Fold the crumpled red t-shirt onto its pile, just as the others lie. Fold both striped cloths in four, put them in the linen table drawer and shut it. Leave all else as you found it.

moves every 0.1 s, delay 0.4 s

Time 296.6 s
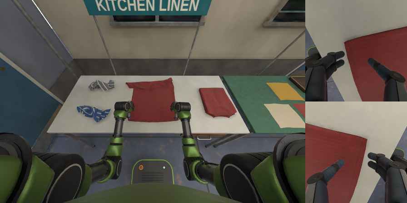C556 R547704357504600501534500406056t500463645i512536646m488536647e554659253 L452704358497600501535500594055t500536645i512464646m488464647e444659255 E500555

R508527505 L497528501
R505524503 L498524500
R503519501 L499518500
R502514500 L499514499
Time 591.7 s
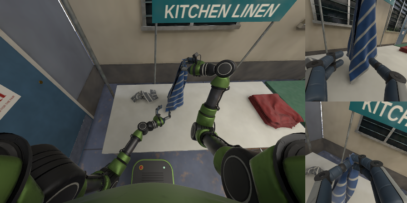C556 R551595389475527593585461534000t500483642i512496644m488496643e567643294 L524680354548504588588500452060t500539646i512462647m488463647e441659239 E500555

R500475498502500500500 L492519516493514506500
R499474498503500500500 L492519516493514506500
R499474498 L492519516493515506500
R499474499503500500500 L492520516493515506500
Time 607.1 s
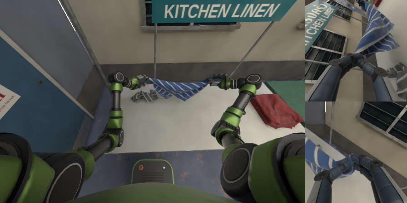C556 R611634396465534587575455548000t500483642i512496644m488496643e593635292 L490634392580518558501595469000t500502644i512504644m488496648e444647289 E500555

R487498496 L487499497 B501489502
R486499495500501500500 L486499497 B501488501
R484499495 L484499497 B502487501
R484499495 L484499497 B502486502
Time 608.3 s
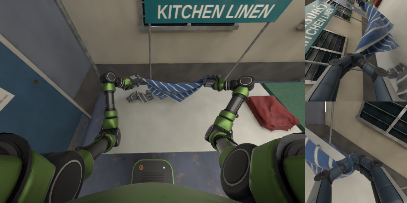C556 R599634393466534588575455547000t500483642i512496644m488496643e586641288 L477634391580518556500595469000t500502644i512504644m488496648e439648289 E500555

R479499494 L479499497 B502483502
R480499494 L480499497 B502484502
R480499495 L481500497 B501484502
R481498495500501500500 L481499497 B501484502
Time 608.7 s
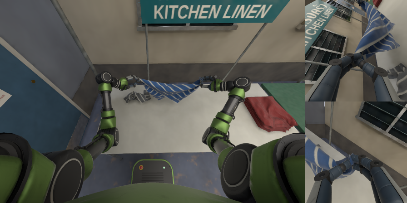C556 R593634392466534588576455547000t500483642i512496644m488496643e582644285 L471634390581518556500595469000t500502644i512504644m488496648e436647288 E500555

R482499494 L481499497500501499500 B502485502
R483499494 L483499497 B502486502
R483499496 L483500498 B502486501
R483499496 L484499498 B501487501
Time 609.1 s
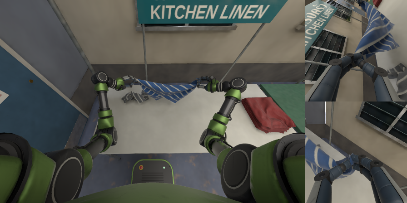C556 R587634390467534588576455547000t500483642i512496644m488496643e579646283 L465634389581518556500595469000t500502643i512504644m488496648e434647289 E500555

R485499496 L485499497 B501488502
R487499495 L486499497 B501489502
R488499495 L487499497 B502490501
R489499496 L489499498 B501492501
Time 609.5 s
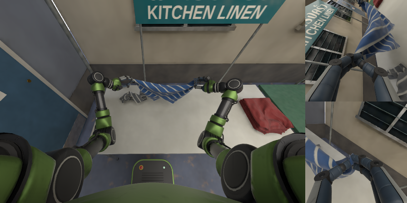C556 R582634389467534588576455546000t500483642i512496644m488496643e576648282 L460634389582518555500595468000t500502643i512504644m488496648e432647289 E500555

R490499498 L490500499 B501493501
R491499498500501500500 L492500498500501500500 B501494501
R493499497 L494499498 B501495500
L496499498
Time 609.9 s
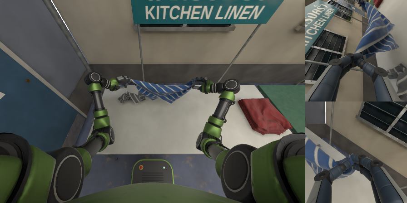C556 R578634388467534588576455546000t500483642i512496644m488496643e574649280 L456634389582518555500595469000t500502643i512504644m488496648e430646289 E500555

R497499498 L497499498 B500499500
hold
hold
hold
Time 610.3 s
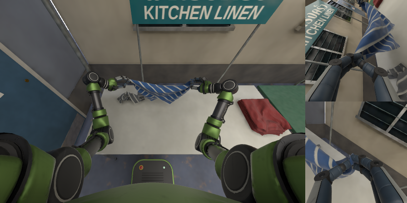C556 R575634388468534588577455545000t500483642i512496644m488496643e573650279 L454634388582518554500595468000t500502643i512504644m488496648e430646289 E500555

hold
hold
hold
B500498500
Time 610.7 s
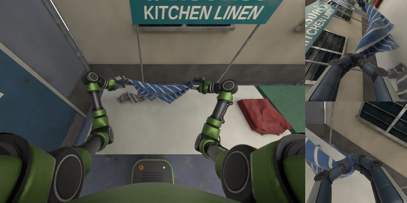C556 R575634388468534588577455545000t500483642i512496644m488496643e573650279 L453634388582518554500595468000t500502643i512504644m488496648e430646290 E500555

B501489500
B503476500
B505462501
B507451501
B507444501
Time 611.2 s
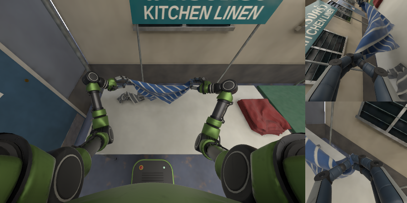C556 R575634388468534588577455545000t500483642i512496644m488496643e573650279 L453634388582518554500595468000t500502643i512504644m488496648e430646290 E500555

B507442500
B507443500
B507448501
B506457501
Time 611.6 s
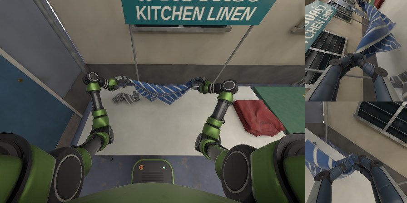C556 R576634388468534588577455545000t500483642i512496644m488496643e571650279 L454634389582518554500595469000t500502643i512504644m488496648e428646290 E500555

B504470500
B502484500
hold
hold
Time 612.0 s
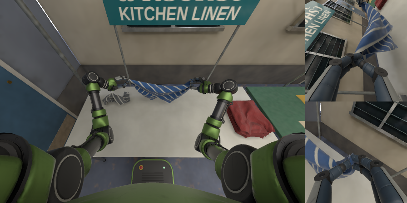C556 R574635388468534588577455545000t500483642i512496644m488496643e569650279 L453634388582518554500595468000t500502643i512504644m488496648e426646289 E500555

hold
hold
hold
hold
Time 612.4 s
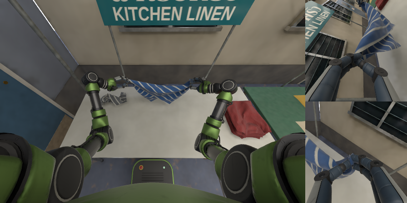C556 R574634388468534588577455545000t500483642i512496644m488496643e571650279 L452634388582518554500595468000t500502643i512504644m488495648e428646289 E500555

hold
hold
hold
hold
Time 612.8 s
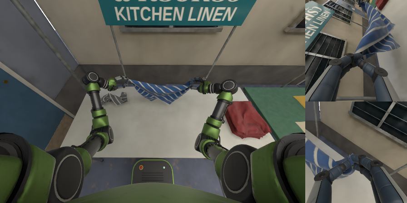C556 R575634388468534588577455545000t500483642i512496644m488496643e573650279 L453634388582518554500595468000t500502643i512504644m488496648e430646290 E500555

hold
hold
hold
hold
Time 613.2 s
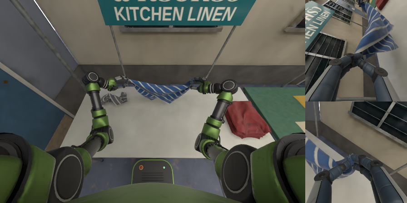C556 R575634388468534588577455545000t500483642i512496644m488496643e573650279 L453634388582518554500595468000t500502643i512504644m488495648e430646290 E500555

hold
hold
hold
hold
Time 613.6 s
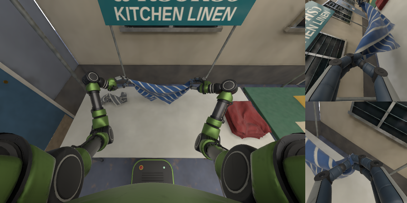C556 R575634388468534588577455545000t500483642i512496644m488496643e573650279 L453634388582518554500595468000t500502643i512504644m488496648e429646290 E500555

hold
hold
hold
hold
hold
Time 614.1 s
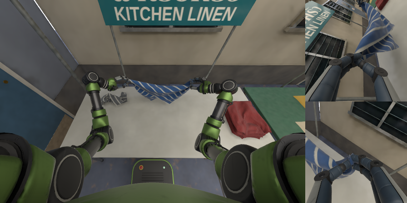C556 R575634388468534588577455545000t500483642i512496644m488496643e573650279 L453634388582518554500595468000t500502643i512504644m488495648e430646290 E500555

R500503498500501500500 L500503498
R499508497499502501500 L500508497
R499516496498504502500 L499517496
R498523495497506503500 L499525494
R498531492497508504500 L498532492
R498537489496509505500 L499537489
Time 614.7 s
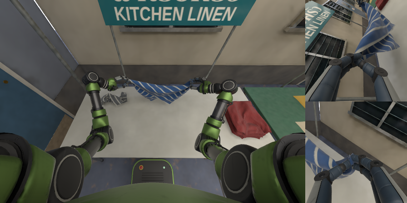C556 R575635388468534588577455545000t500483642i512496644m488496643e573650279 L453634388582518554500595469000t500502643i512504644m488495648e430646289 E500555

R498539484496508504500 L499539484
R499539480495507504500 L499538479
R499537475495506503500 L499536474
R500536472495506502500m500481488 L500534471
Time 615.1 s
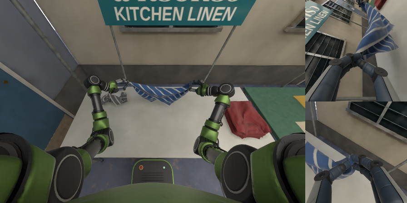C556 R574641387472536589581458542000t500483642i512496644m488496643e570652275 L453641387582518554500595469000t500502643i512504644m488495648e430648286 E500555

R500535470496505502500 L500533470499500501500
R500535469496504502500 L500533469
R499535469496504502500 L500533469
R499535469495504502500 L500532468499500500500
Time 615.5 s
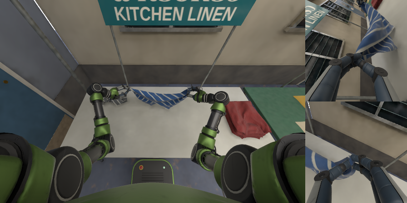C556 R574654381478539589586464537000t500483642i512496644m488496643e566656265 L453653382582518554500595469000t500502643i512504644m488496648e432652278 E500555

R499535468495504502500 L500532468
R500535468495504502500 L500532469498500500500
R499535468495504501500 L501532468
R499534468495504501500 L500531468498500500500
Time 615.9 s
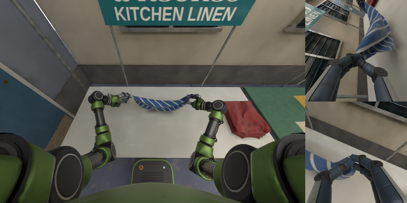C556 R574665372481543589588468534000t500483642i512496644m488496643e561659255 L453664373582519554499595468000t500502643i512504644m488496648e435656269 E500555

R500533468494503500500 L500530467498500500500
R500533467494502500500 L500528467498500500500
R500532467493501499500 L501527466497500500500
R499533466493501499500 L501527466497500500500
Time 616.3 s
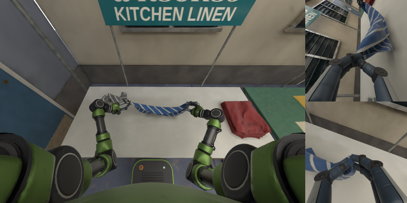C556 R574676363484547587590471532000t500483642i512495644m488496643e556660246 L453674363582520554500594466000t500502643i512504644m488496648e438658259 E500555

R499532466493501499500 L501527466497500500500
R499532466492501499500 L501527466497500500500
R499532466492501499500 L501527466497500500500
R500532467493501499500 L501526467497500500500
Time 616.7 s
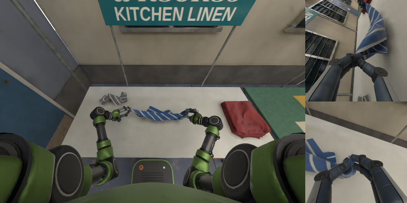C556 R574687353487553584591473531000t500483642i512495644m488496643e552659239 L453684353582521553500593464000t500502643i512504644m488496648e441659250 E500555

R500530469493501499500 L501524469497500500500
R500526473494501499500 L501521472
R499520479 L501516478498500500500
R499514484497500500500 L501512484
